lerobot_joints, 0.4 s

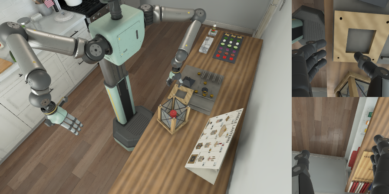R joints 40 138 -50 121 -71 30 67, 201 -592 424, 1 0 -100, 91 41 1, 126, tips 0 -75 145, 23 74 147, 0 74 147, -23 74 147. L joints 89 41 -126 123 -59 -21 -2, 359 200 107, 1 1 -100, 98 17 1, 57, tips 0 38 145, 23 -36 147, 0 -37 146, -23 -37 147. Torso joints 931. Base. Camera 810 -639 1188, -41 44 -80, 78 62 -6
{"right_j1.pos": 40.2, "right_j2.pos": 138.2, "right_j3.pos": -49.8, "right_j4.pos": 121.1, "right_j5.pos": -71.2, "right_j6.pos": 30.1, "right_j7.pos": 67.0, "right_grip.pos": 100, "right_thumb_x.pos": 0.0, "right_thumb_y.pos": -75.3, "right_thumb_z.pos": 145.1, "right_index_x.pos": 23.0, "right_index_y.pos": 73.7, "right_index_z.pos": 146.7, "right_middle_x.pos": 0.0, "right_middle_y.pos": 73.7, "right_middle_z.pos": 146.7, "right_ring_x.pos": -23.0, "right_ring_y.pos": 73.7, "right_ring_z.pos": 146.7, "left_j1.pos": 88.6, "left_j2.pos": 40.7, "left_j3.pos": -125.6, "left_j4.pos": 123.4, "left_j5.pos": -59.2, "left_j6.pos": -20.6, "left_j7.pos": -2.5, "left_grip.pos": 45, "left_thumb_x.pos": 0.0, "left_thumb_y.pos": 38.1, "left_thumb_z.pos": 145.1, "left_index_x.pos": 23.0, "left_index_y.pos": -36.2, "left_index_z.pos": 146.9, "left_middle_x.pos": 0.0, "left_middle_y.pos": -36.8, "left_middle_z.pos": 146.5, "left_ring_x.pos": -23.0, "left_ring_y.pos": -36.6, "left_ring_z.pos": 146.7, "t1.pos": 931.2, "forward.pos": 0.0, "left.pos": 0.0, "turn_left.pos": 0.0}

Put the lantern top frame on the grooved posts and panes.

{"right_j1.pos": 40.2, "right_j2.pos": 138.2, "right_j3.pos": -49.9, "right_j4.pos": 121.2, "right_j5.pos": -71.1, "right_j6.pos": 30.0, "right_j7.pos": 67.0, "right_grip.pos": 100, "right_thumb_x.pos": 0.0, "right_thumb_y.pos": -75.3, "right_thumb_z.pos": 145.1, "right_index_x.pos": 23.0, "right_index_y.pos": 73.6, "right_index_z.pos": 146.8, "right_middle_x.pos": 0.0, "right_middle_y.pos": 73.6, "right_middle_z.pos": 146.8, "right_ring_x.pos": -23.0, "right_ring_y.pos": 73.6, "right_ring_z.pos": 146.8, "left_j1.pos": 86.8, "left_j2.pos": 40.4, "left_j3.pos": -126.3, "left_j4.pos": 121.7, "left_j5.pos": -57.4, "left_j6.pos": -22.1, "left_j7.pos": -4.0, "left_grip.pos": 46, "left_thumb_x.pos": 0.0, "left_thumb_y.pos": 38.5, "left_thumb_z.pos": 145.2, "left_index_x.pos": 23.0, "left_index_y.pos": -36.5, "left_index_z.pos": 146.9, "left_middle_x.pos": 0.0, "left_middle_y.pos": -36.7, "left_middle_z.pos": 146.5, "left_ring_x.pos": -23.0, "left_ring_y.pos": -36.2, "left_ring_z.pos": 146.7, "t1.pos": 931.7, "forward.pos": 0.2, "left.pos": 0.1, "turn_left.pos": 0.0}
